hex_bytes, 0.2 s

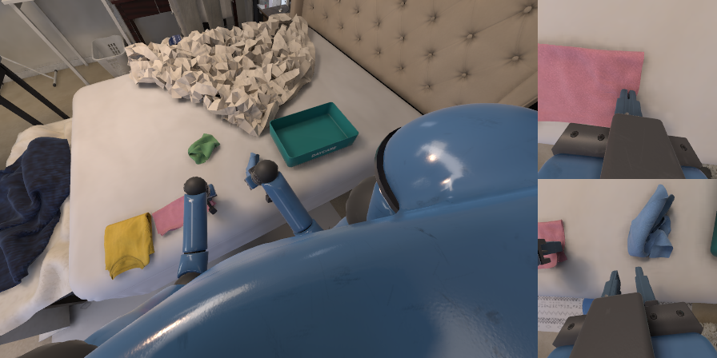R -63 688 360, -24 91 32, 80 0 60, 29. L -287 790 325, -12 97 21, 91 2 42, 2. Base. Camera 809, 0 88 48, 100 0 0

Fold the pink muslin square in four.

800800800800800800B1180F7E77847B28287FDF22800800800
